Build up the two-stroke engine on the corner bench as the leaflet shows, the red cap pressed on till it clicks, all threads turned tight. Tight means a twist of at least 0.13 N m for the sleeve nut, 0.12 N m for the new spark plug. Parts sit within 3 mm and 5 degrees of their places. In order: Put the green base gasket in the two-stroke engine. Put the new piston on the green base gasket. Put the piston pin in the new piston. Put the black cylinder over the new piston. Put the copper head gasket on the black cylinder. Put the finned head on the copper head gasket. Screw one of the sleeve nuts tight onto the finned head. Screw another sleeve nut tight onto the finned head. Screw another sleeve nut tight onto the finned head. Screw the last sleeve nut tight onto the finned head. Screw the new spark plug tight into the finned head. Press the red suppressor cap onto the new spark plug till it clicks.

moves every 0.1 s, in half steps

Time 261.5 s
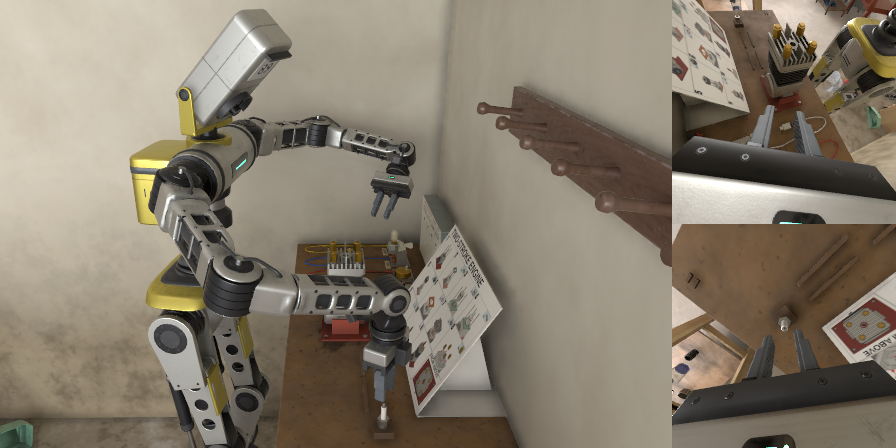C522 R522679475500600500549500587028e456606452 L529642619462564433413500549028e483597681

hold
R499520501 L500500500500500500500
R499542501
R500552503
R500552500
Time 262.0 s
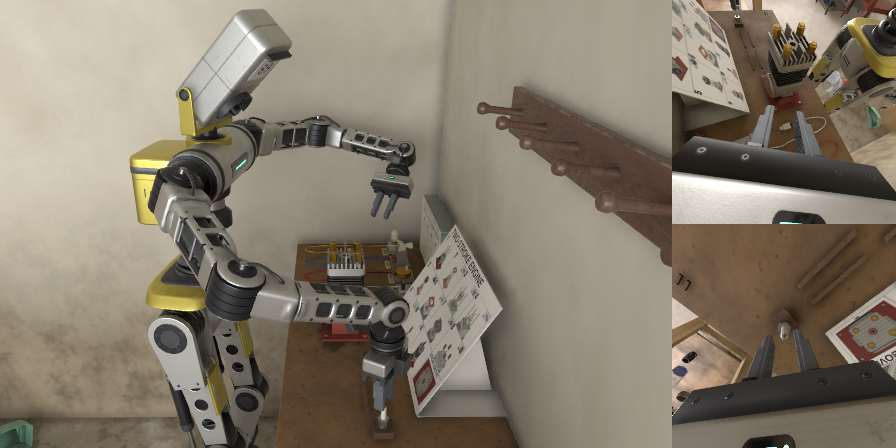C522 R522686475500600500549500587028e457609453 L529642619462564433413500549028e483597681

R500540500
R500526500
R501514499
hold
hold
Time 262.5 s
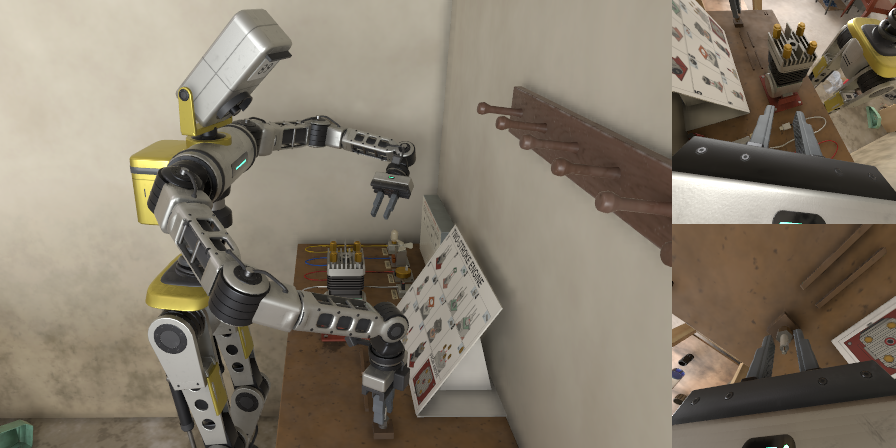C522 R522693475500600500549500587028e458612455 L529642619462564433413500549028e483597681

hold
R500498500500500500472
hold
hold
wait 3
R500490500
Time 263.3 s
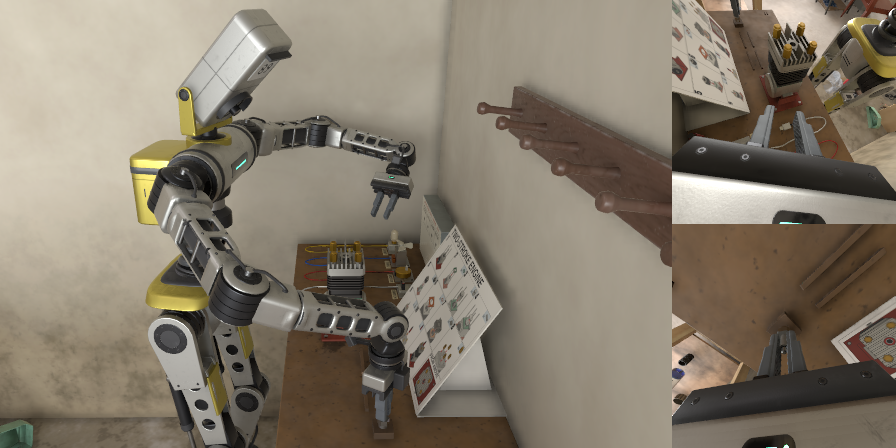C522 R522693475500600500549500587010e458612455 L529642619462564433413500549028e483597681

R500472500
R500450506500498500500
R498434510500496500500
R494430531500488500500
R490432562500476500500
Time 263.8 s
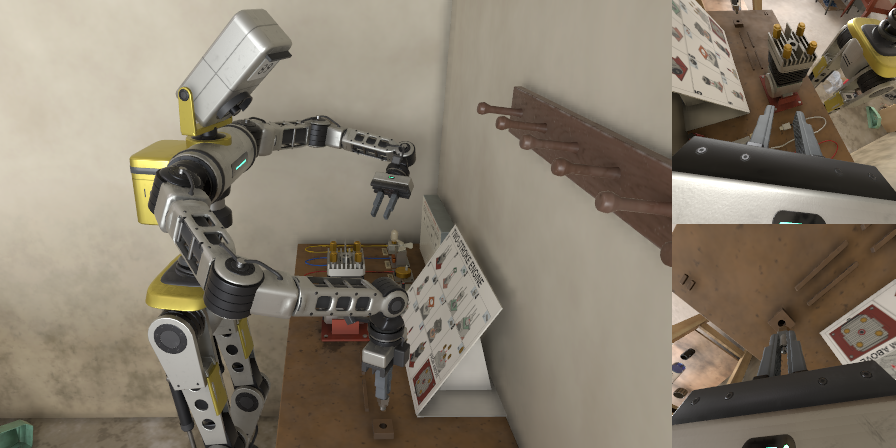C522 R521679478500600500545500589010e456606452 L529642618462564433413500549028e483597681

R489434583500468500500
R487436590500466500500
R484438590499466501500
R486438592501466501500
R486436592501464501500e541472525
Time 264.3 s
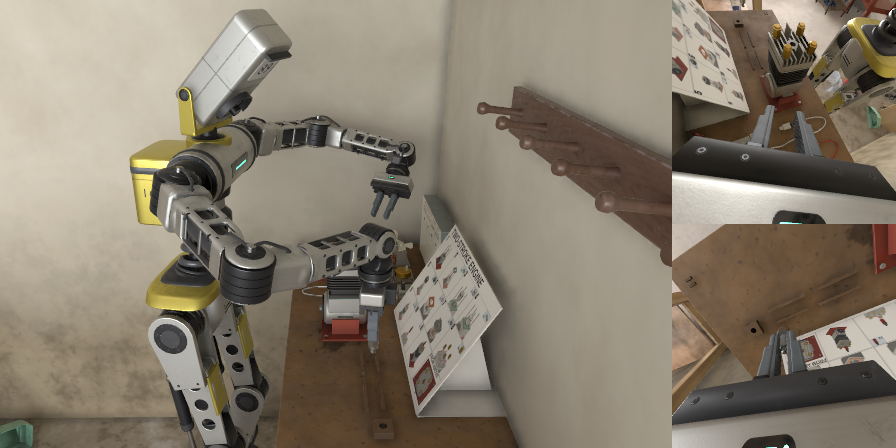C522 R517661503500600500515500599010e463601455 L529642619462564433413500549028e483597681

R484436590500464500500e543474530
R484436590500466500500e545476535
R486438592501466501500
R486438592500464503500
R486438592500464500500
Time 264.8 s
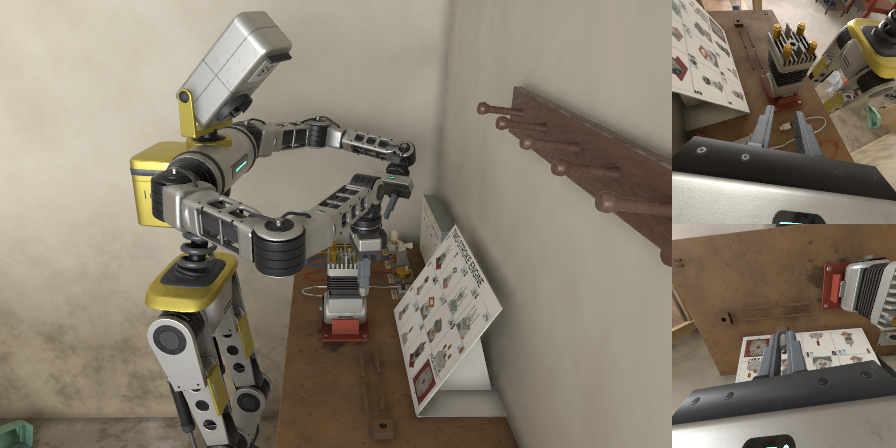C522 R513644528500600500481500598010e476594466 L529642619462564433413500549028e483598681

R486442595500466500500
R484448599500464500500
R484460602500464500500
R483474606501464501500
R483490606503464500500
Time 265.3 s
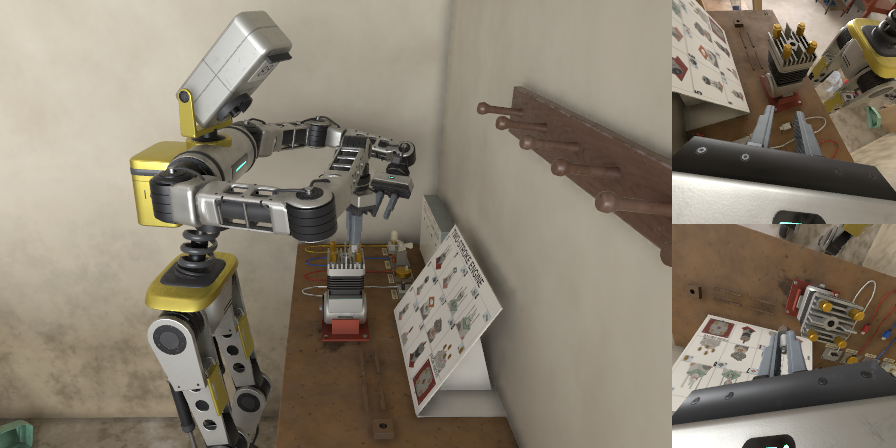C522 R508631555500600499449500586010e488588487 L529642619462564433413500549028e483598681

R484504604501466499500
R486520589500472500500
R489534563500480500500
R495540535501488499500
R498536513
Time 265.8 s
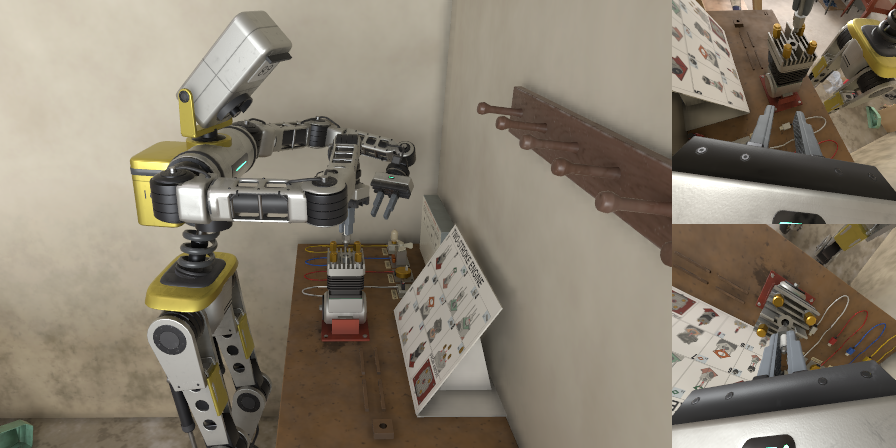C522 R505637576500600499430500572010e493590505 L529642619462564433413500549028e483598681

R500526503
hold
hold
hold
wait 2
R500502497
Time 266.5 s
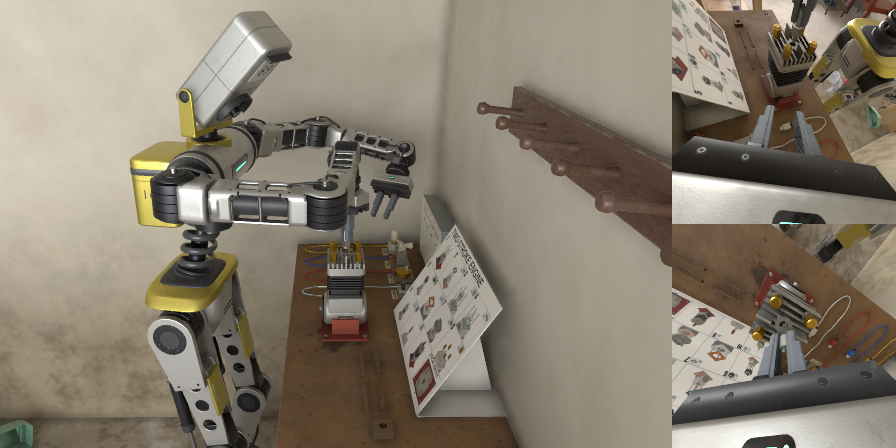C522 R505640576500600500430500572010e493592505 L529642619462564433413500549028e483598681

R499504496
R500506497
R500508500
R500508500
R500508500
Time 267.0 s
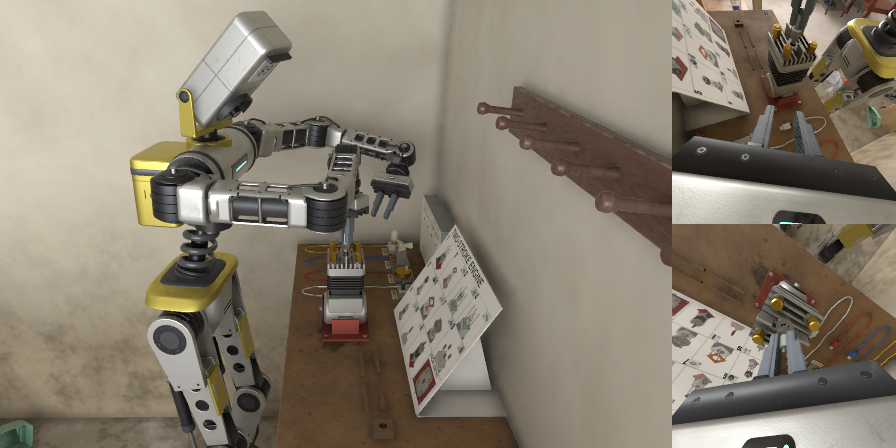C522 R505642576500600500430500572010e493592505 L529642619462564433413500549028e483598681

R500508500
R500508500
R500508500
R500510500
R500508500
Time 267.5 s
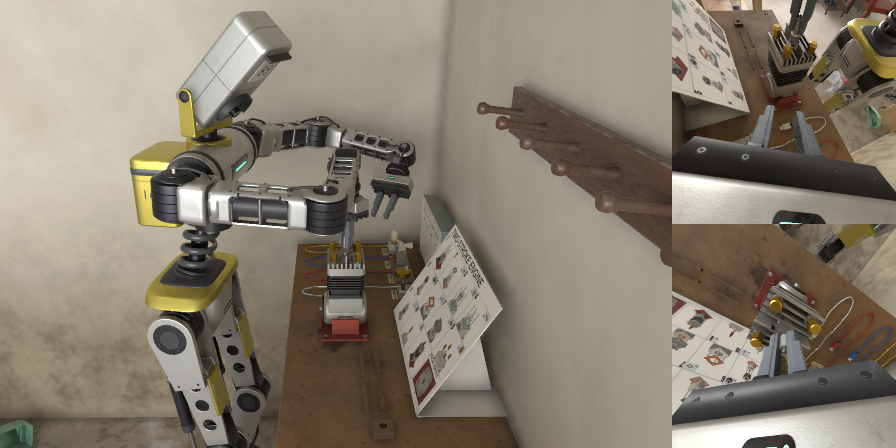C522 R504645576500600500430500572010e493594505 L529642619462564433413500549028e483598681

hold
hold
R501504499500548500500
R501504499500596500500
R501504499500614500500
R500504497500616500500
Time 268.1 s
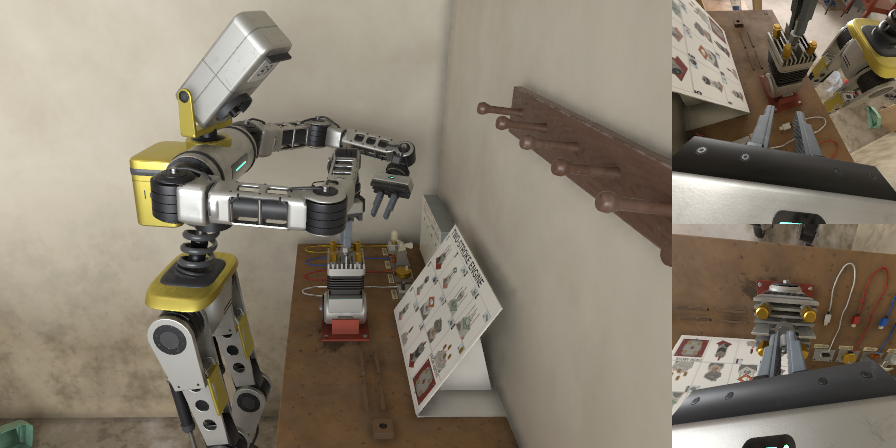C522 R504645576500600500479500598010e493594505 L529642619462564433413500549028e483598681

R500504497500616500500
R500504497500616500500
R501504496500616500500
R501504496500616500500
R501504496499616499500e499514501 L501500499
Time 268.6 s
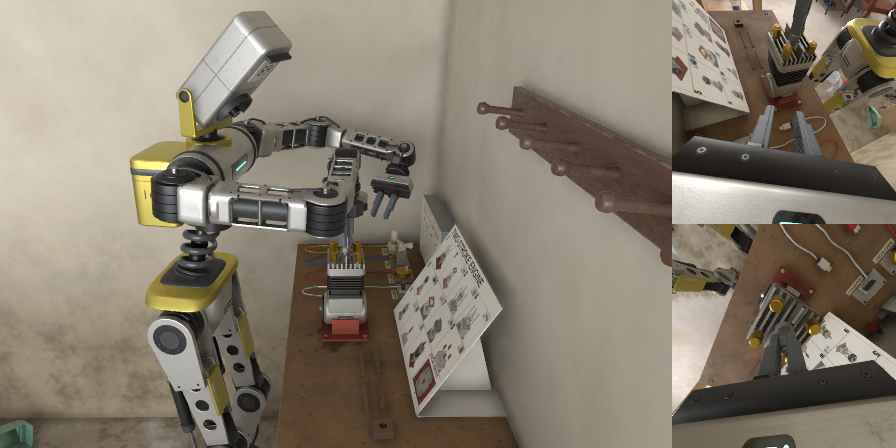C522 R504645576500600500577500564010e492595505 L529642619462564433413500549028e483598681

R500504494500616500500
R500504494500616500500
R500504494499616501500
R499504496499616501500
R497504494497616500500
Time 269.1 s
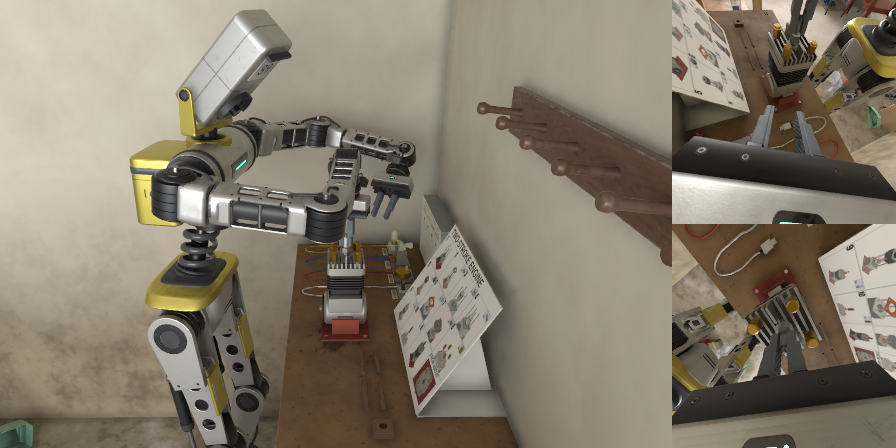C522 R505645576500600501592500462010e492598505 L529643619462564433413500549028e483598681

R497504494499616501500
R497504494499616501500
R497504494499616501500
R496504496499616501500
R496504496499616501500
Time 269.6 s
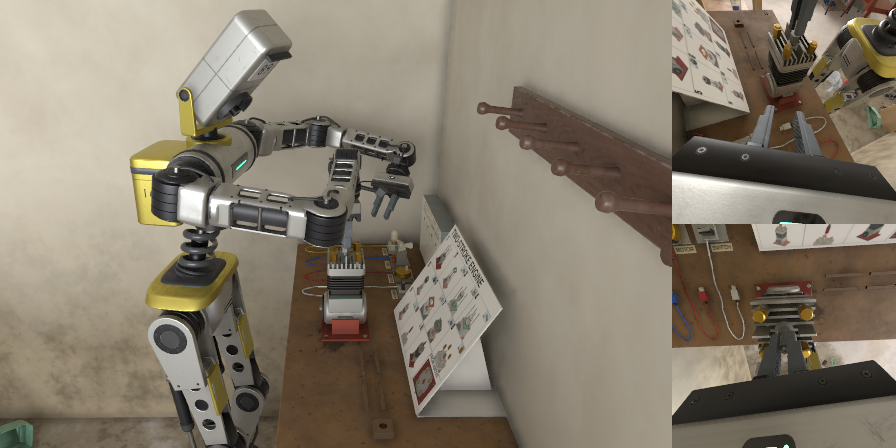C522 R505645576500600500509500400010e492600505 L529642619462564433413500549028e483598681

R497504497499614501500e500496497
R497504497499614501500
R497504497499616501500
R496504499500616500500
R496504499500608500500
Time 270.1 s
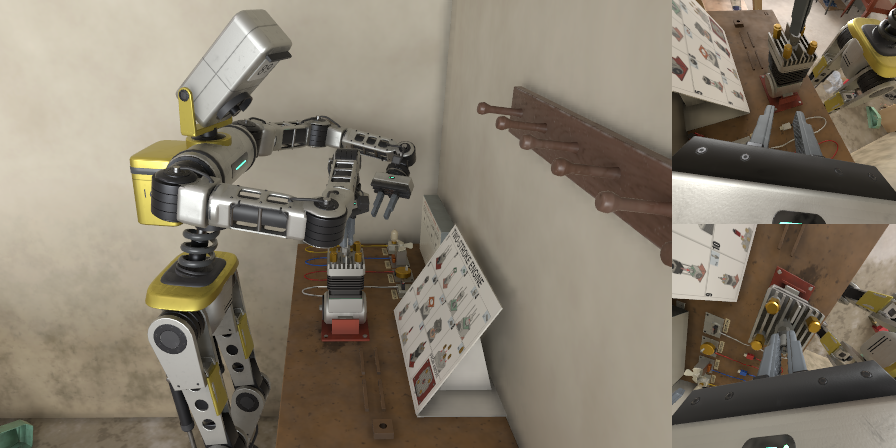C522 R505645576501600500416501446010e492600505 L529642618462564433413500549028e483597681

R497504500501568501500
hold
R499504499
hold
R500500500500500500500
L500500500
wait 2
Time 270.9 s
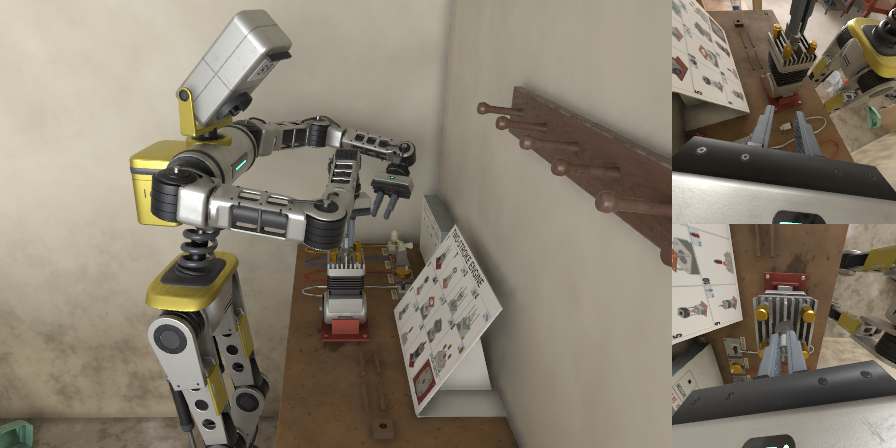C522 R505645576500600500404500472010e492601505 L529642619462564433413500549028e483598681

R500500500500500500510
R500500500500500500509
R500500500500498500500
R500502500500462500500
R499504499500414500500
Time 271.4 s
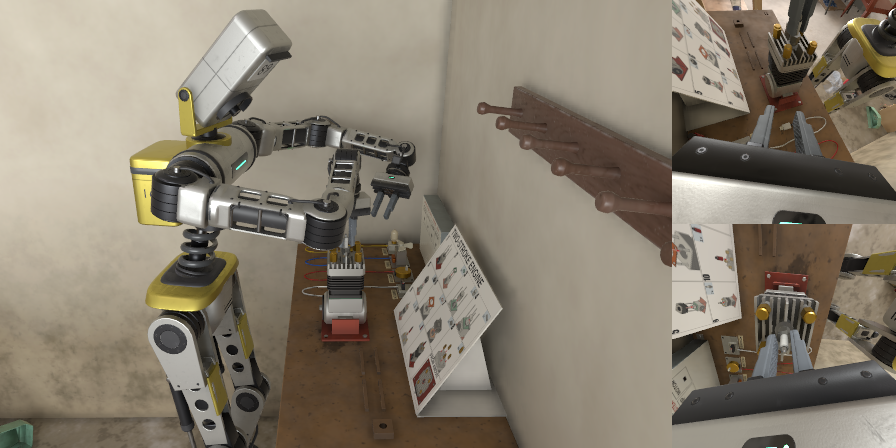C522 R505645576500600500408500461019e492601505 L529642619462564433413500549028e483597681

R499502499499388501500
R499500499499382501500
R499500501500382500500
R500500500500382500500
R500500500500382500500
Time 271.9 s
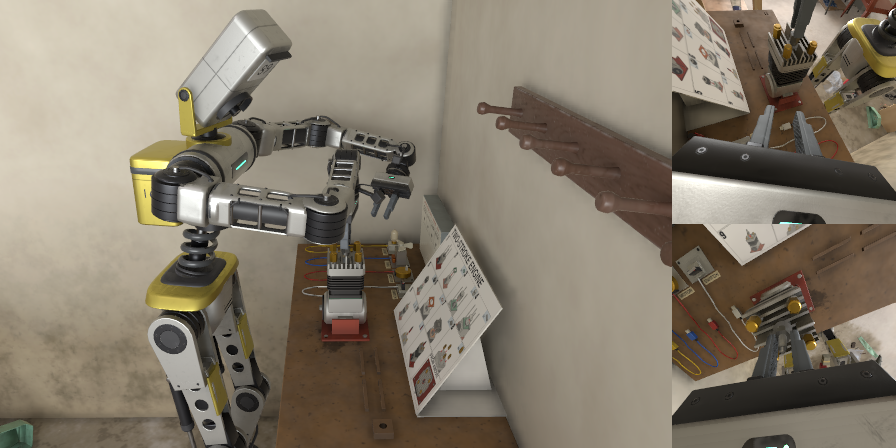C522 R504645576500600500492500400019e492598505 L529642619462564433413500549028e483597681

R500500500500382500500
R500500500500382500500
R500500500500384500500
R500500500500384500500
R500500500499382501500
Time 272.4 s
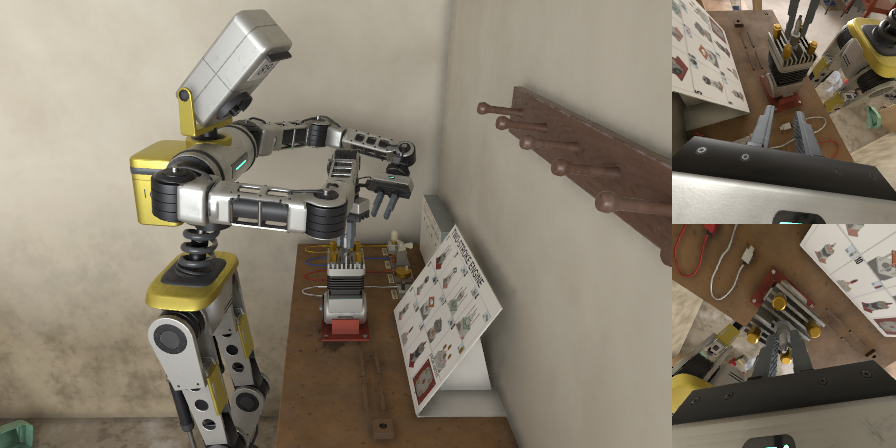C522 R504645576501600500586499449019e492595505 L529642619462564433413500549028e483597681

R500500500499382501500
R500500500501382501500
R500500500501382501500
R500500500500382500500
R500500500500382500500
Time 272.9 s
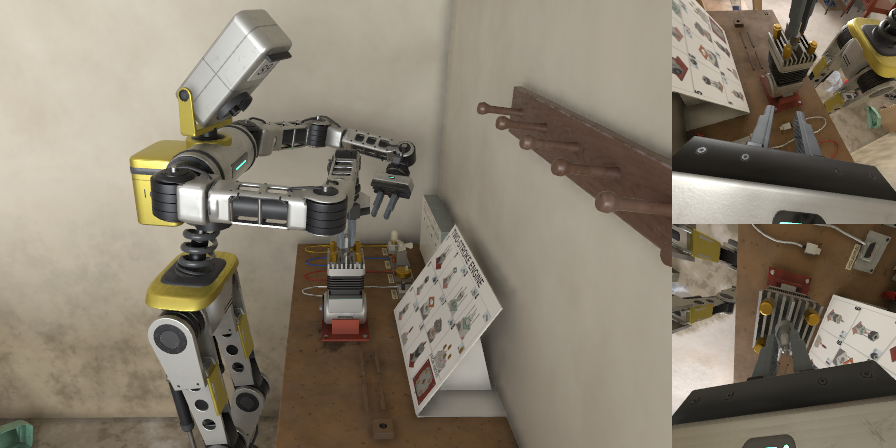C522 R504645576500600500583500555019e492594504 L529642619462564433413500549028e483597681

R500500500500382500500
R500500500500382500500
R500500500500382500500
R500500500500384500500
R500500500500386500481
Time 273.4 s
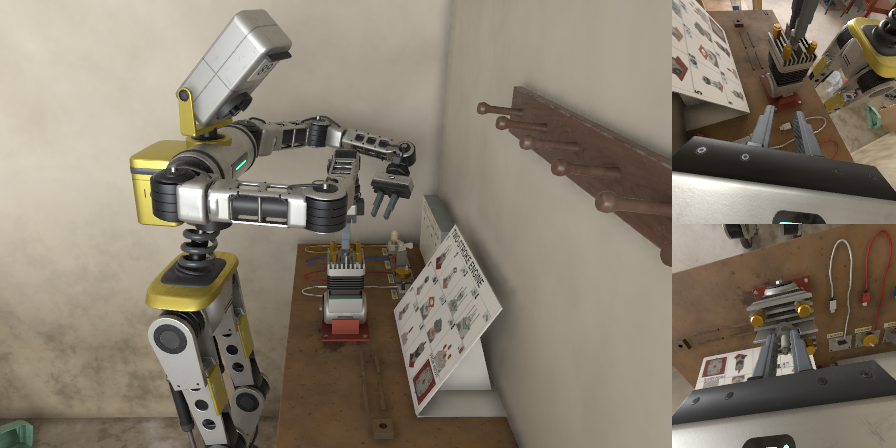C522 R504645576500600500487500599019e492593504 L529642619462564433413500549028e483597681

R501500499500422500500
R501500499500470500500
R501500499
R501500499499504501500
R501500499499540501500
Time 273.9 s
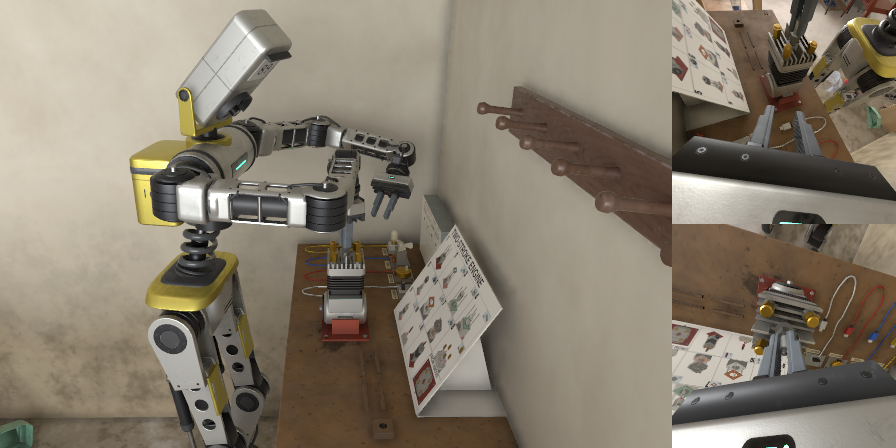C522 R504645576500600501454499589009e493592504 L529642619462564433413500549028e483597681

R501500499499588499500e500510503
R501500499499614499500
R503500497500620500500
R503500497500620500500
R501500496499620499500
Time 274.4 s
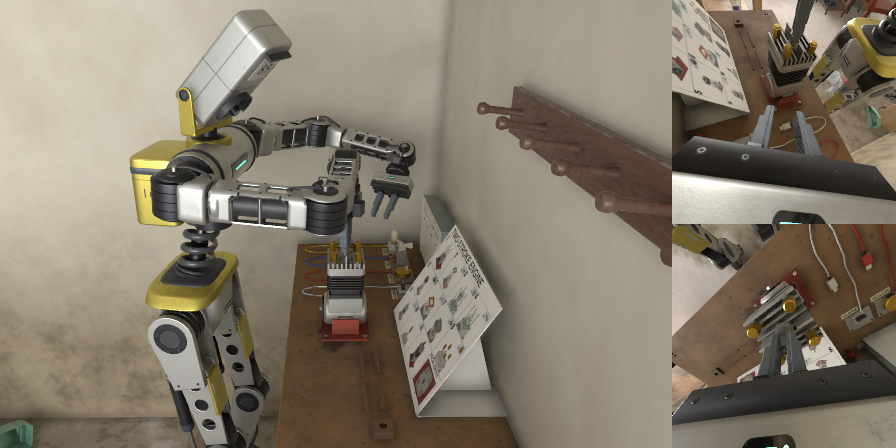C522 R504645576500600500548500588009e492594505 L529642619462564433413500549028e483597681

R501500496499620499500
R501500496500620500500
R500500494500620500500
R500500494499620499500
R499500493500620500500
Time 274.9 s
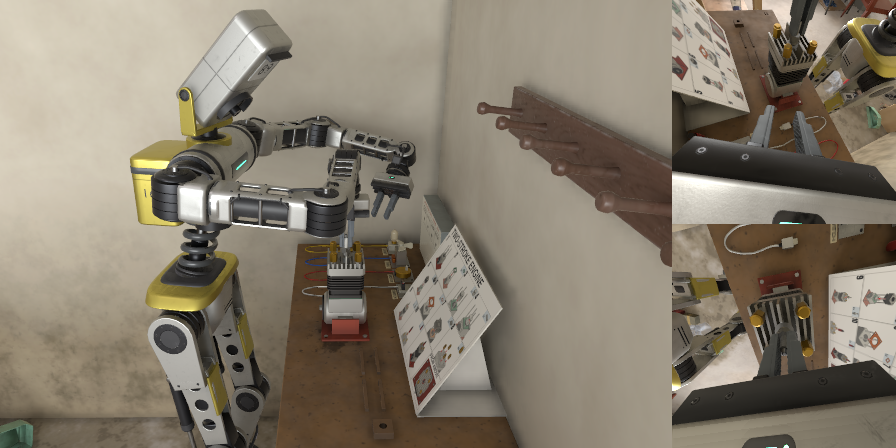C522 R505646576500600500600500495009e492595505 L529642619462564433413500549028e483597681

R499500493499620501500
R497500494499620501500
R497500494497620500500
R497500494499620501500
R496500496499620501500
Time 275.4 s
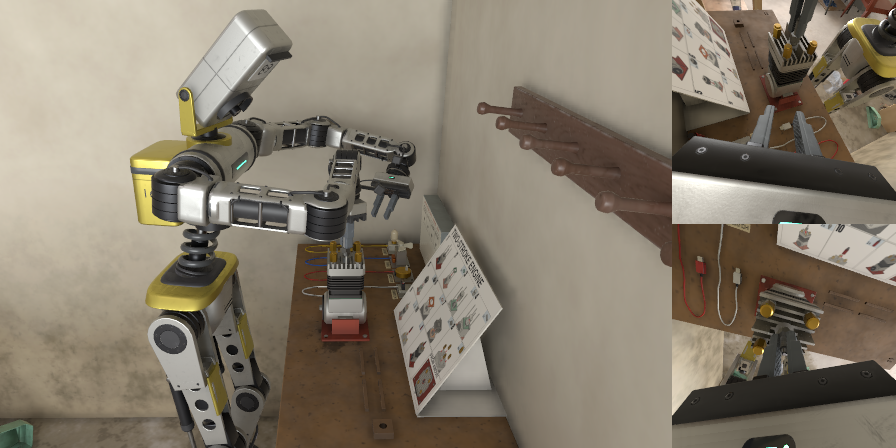C522 R505646576500600501539500408010e492597505 L529642619462564433413500549028e483597681

R496500496499620501500e499514501
R496500496499620501500
R494500497499620501500
R496500499500618500500
R496500499500618500500
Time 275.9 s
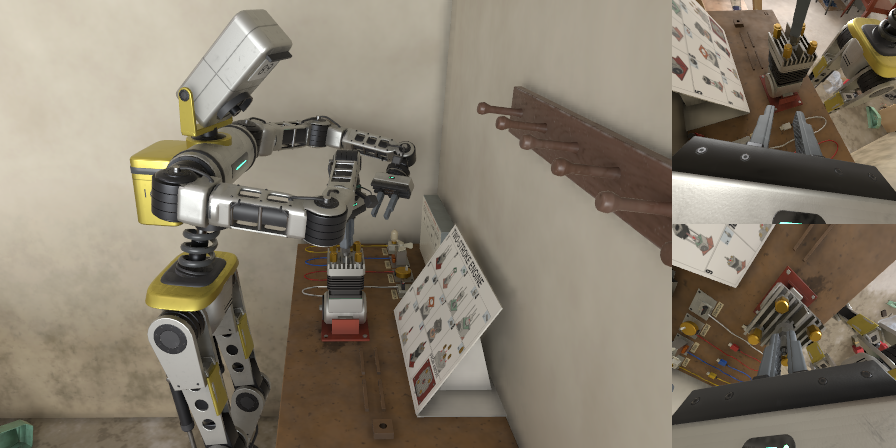C522 R505646576500600500434500425010e492600505 L529642619462564433413500549028e483597681

R496500499501616501500
R497500500501580501500
R497500500500532500500
R497500500500508500500
hold
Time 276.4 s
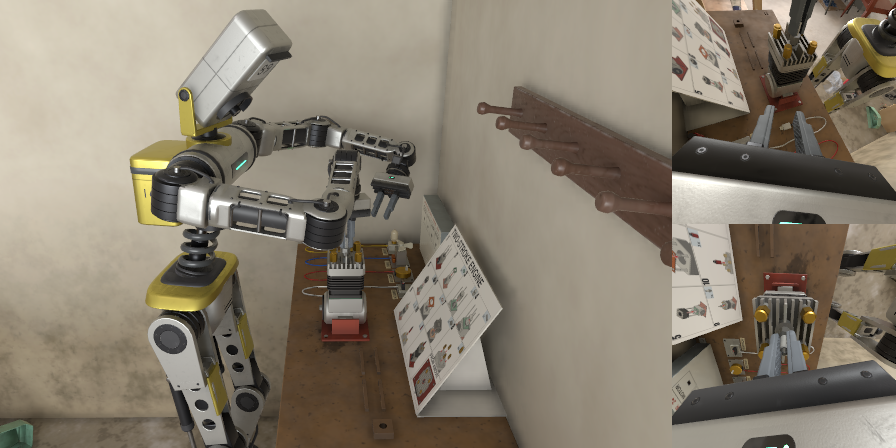C522 R505646576500600500404500473010e492601505 L529642619462564433413500549028e483597681

R497500500500500500510
R497500500500500500509
R500500500500496500500
R500500500500460500500
R500500500500414500500
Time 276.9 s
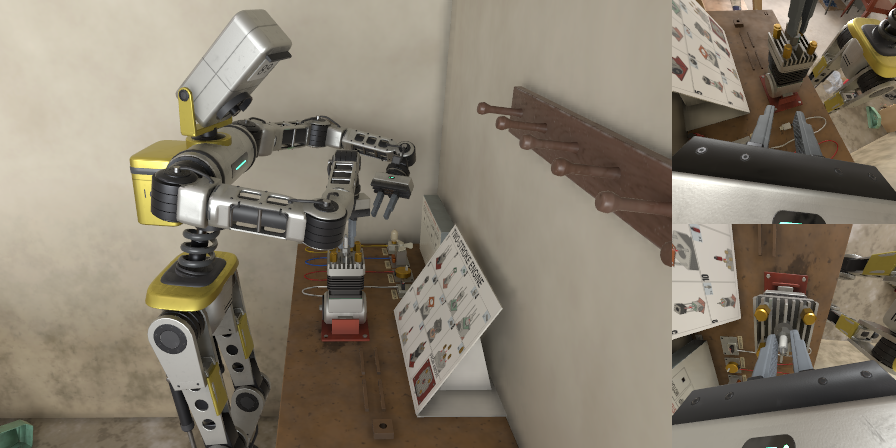C522 R504646576500600500408500461019e492601505 L529642619462564433413500549028e483597681

R500500500500388500500
R500500500500384500500
R500500500499382501500
R500500500499382501500
R501500501500382500500
